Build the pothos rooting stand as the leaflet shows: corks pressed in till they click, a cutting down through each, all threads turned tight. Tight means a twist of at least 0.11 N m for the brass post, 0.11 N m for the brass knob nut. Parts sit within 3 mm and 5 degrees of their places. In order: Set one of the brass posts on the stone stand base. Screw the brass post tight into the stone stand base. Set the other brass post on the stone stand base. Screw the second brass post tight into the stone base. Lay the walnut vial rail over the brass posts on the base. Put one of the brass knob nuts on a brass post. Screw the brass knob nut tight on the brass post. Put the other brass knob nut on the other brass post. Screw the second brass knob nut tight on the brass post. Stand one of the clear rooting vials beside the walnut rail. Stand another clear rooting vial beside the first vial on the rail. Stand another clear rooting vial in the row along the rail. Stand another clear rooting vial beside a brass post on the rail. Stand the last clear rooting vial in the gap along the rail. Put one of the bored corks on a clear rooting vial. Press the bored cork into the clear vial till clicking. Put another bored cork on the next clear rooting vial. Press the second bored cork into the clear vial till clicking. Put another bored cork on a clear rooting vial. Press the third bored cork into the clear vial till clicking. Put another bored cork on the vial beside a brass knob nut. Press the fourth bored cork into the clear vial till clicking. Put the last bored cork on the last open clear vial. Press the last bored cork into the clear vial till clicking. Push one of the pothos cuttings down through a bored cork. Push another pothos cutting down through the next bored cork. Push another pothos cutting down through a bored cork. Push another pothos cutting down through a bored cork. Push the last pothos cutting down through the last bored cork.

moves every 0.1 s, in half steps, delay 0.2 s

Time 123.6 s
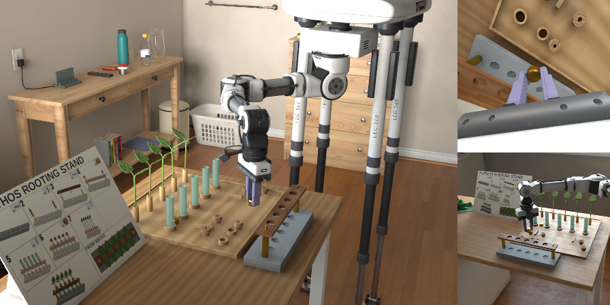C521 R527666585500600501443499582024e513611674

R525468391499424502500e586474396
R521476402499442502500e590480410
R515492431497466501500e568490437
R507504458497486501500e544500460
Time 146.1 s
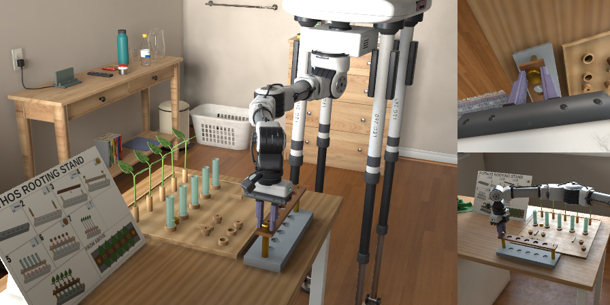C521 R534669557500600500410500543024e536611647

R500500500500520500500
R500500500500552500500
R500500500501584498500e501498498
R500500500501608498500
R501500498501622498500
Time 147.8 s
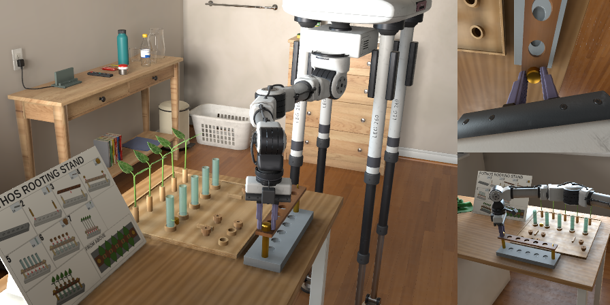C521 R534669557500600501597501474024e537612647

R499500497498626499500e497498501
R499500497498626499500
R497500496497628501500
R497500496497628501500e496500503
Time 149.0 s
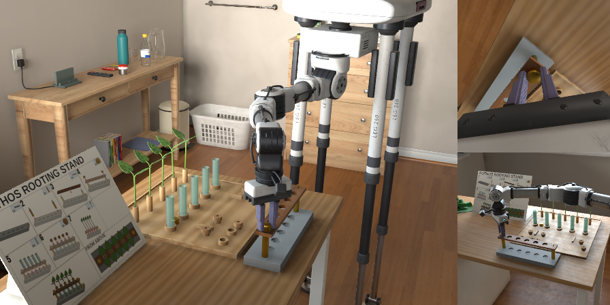C521 R534669557500600501407500462024e537613647

hold
R498500499500500500500
hold
hold
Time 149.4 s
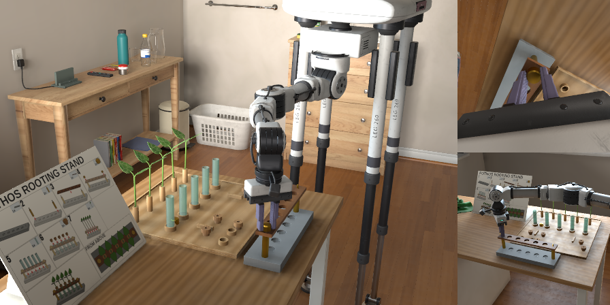C521 R534669557500600501406500467024e537612647

hold
R498500499499500502510
R498500499499500502508
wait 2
R500500500
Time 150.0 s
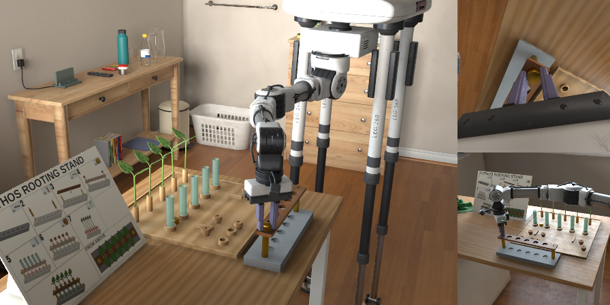C521 R534669557500600500406500467031e537612647

R500500500500500500500
R500500500500482500500
R500500500500452500500
R502500501500420500500
R500500500500398500500e499498502
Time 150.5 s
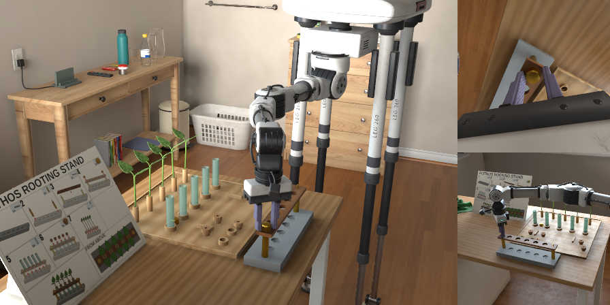C521 R533669556500600500409500459032e537612647

R500500500500388500500
R500500500500384500500
R500500500500382500500e500498500
R500500500499382502500
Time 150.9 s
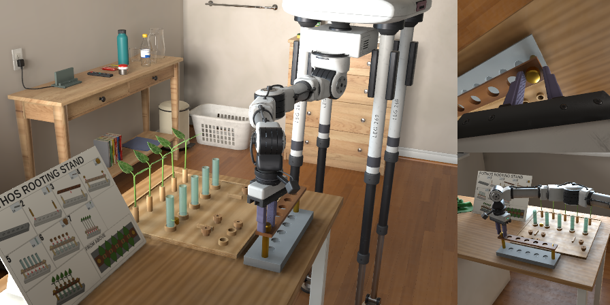C521 R533669557500600500458500409032e537612647

R500500500499382502500
R500500500502382501500e504496497
R500500500502382501500
R500500500499382502500
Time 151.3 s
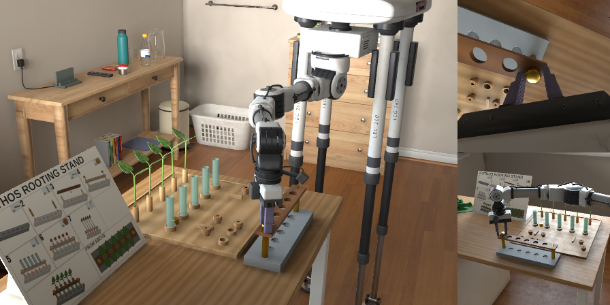C521 R533669557500600500538500408032e537612647

R502500501500382500500e498498499
R500500500500382500500
R501498498500382500500
R500502500499384502500
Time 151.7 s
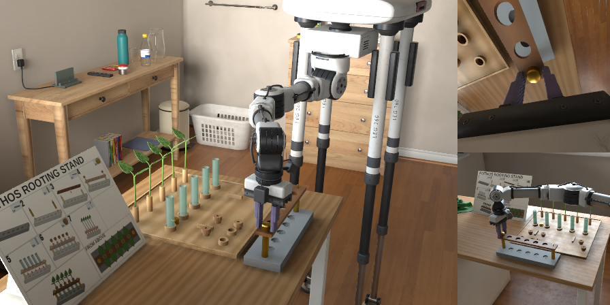C521 R534669556500600500597500476032e537611647

R500500500501384503500e500496500
R499500502501382503500
R500498500500382500500
R500502500500382500500
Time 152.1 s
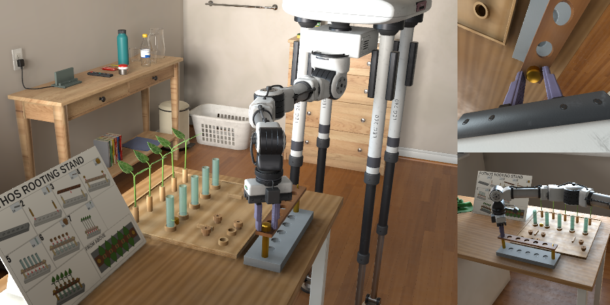C521 R534669557500600500589500545032e537612647

R498502499500382500500e501494498
R500500500499382502500
R500498500499390502500
R500500500499402502500
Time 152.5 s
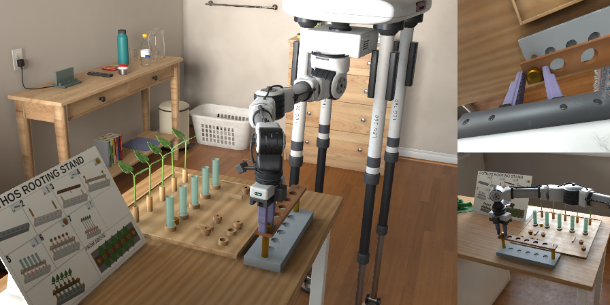C521 R533669557500600500517500599032e537611647

R501500498500430500468
R500500500500466500500
hold
hold
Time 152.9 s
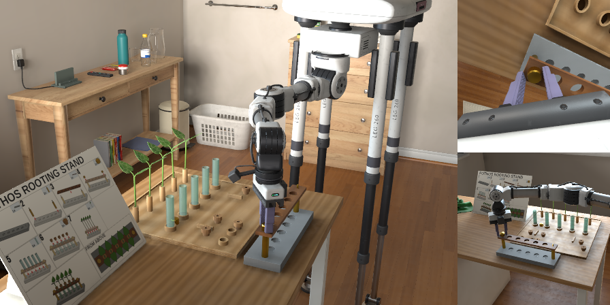C521 R534669556500600500468500595031e537612647

hold
hold
R499500497500518500500e501492498
R499500497500550500500
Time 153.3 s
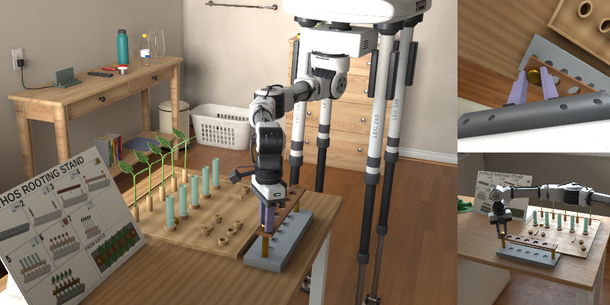C521 R534669557500600500467500594024e536612647

R499500497500584500500
R499500497500608500500
R499500497500620500500e500498500
R499500497500624500500
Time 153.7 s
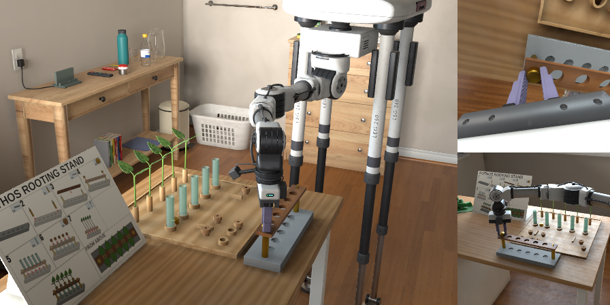C521 R534669557500600500517500599024e537612647

R499500497498624499500
R499500497498624499500
R499500497498624499500
R499500497498626499500
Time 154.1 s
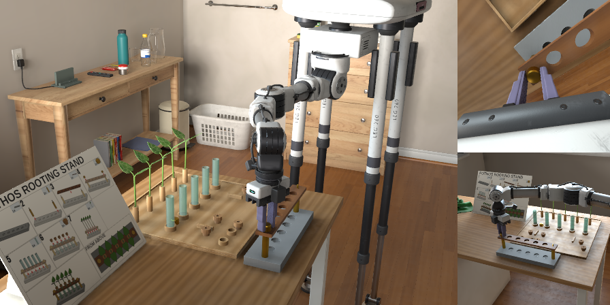C521 R534669557499600500585500552024e537612647

R499500497498626499500
R499500497498624499500e498486499
R499500497498624499500
R499500497498626499500
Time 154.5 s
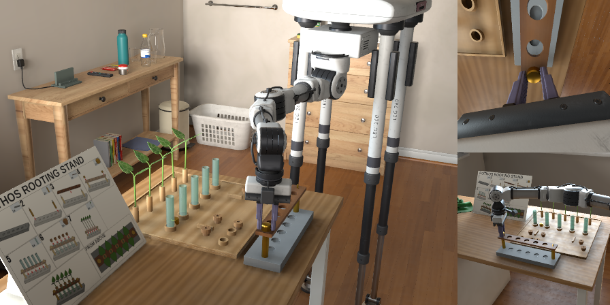C521 R534669557499600501595501469024e537613647

R499500497498626499500e497498501
R499500497498624499500
R499500497498616499500
R499500497498604499500
